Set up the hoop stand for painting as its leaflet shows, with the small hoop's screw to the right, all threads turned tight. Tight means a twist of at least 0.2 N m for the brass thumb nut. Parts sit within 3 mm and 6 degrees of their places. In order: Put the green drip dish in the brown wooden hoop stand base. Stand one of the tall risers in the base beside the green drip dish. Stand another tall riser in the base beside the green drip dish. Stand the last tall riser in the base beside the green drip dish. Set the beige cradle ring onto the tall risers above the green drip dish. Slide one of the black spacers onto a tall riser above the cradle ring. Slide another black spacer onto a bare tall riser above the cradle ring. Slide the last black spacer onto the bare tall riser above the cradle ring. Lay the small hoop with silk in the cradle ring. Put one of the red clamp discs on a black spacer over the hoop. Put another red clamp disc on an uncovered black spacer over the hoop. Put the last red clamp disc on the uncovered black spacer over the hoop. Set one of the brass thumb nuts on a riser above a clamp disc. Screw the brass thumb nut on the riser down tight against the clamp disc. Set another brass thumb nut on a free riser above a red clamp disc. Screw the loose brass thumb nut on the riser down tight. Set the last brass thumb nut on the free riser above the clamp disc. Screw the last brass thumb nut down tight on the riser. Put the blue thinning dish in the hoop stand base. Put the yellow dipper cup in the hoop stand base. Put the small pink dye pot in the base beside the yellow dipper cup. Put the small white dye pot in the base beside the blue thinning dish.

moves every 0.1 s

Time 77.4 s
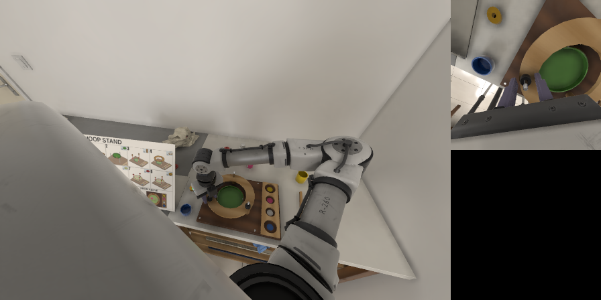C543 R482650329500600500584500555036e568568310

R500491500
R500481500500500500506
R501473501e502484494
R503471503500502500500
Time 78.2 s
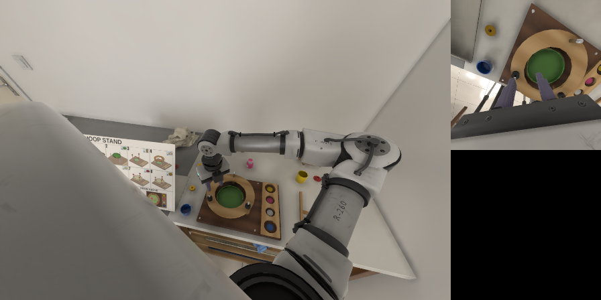C543 R489635337500600500588500547042e573561304

R540500541500513500500e513503487
R540502542500512500500e510505491
R541503542500512500500e508505493
R540503541501512500500e504505497
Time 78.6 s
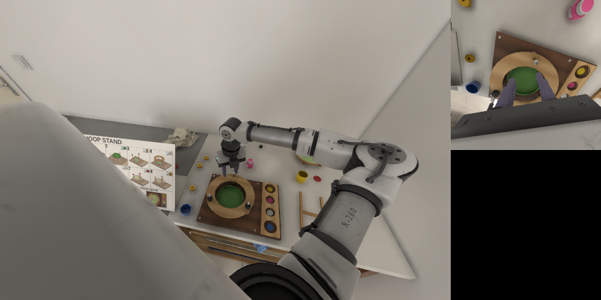C543 R503636352499600499595501533042e577563300

R538503539501512500500e503505498
R533502534501510500500
R524502525500507499500
R515501516500505499500
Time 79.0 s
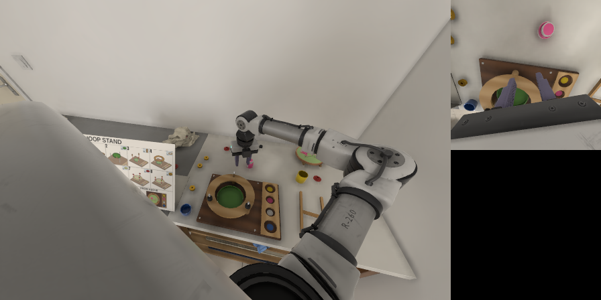C543 R518637368499600500599501517042e578565300

R506500508
hold
R500500500
hold
hold
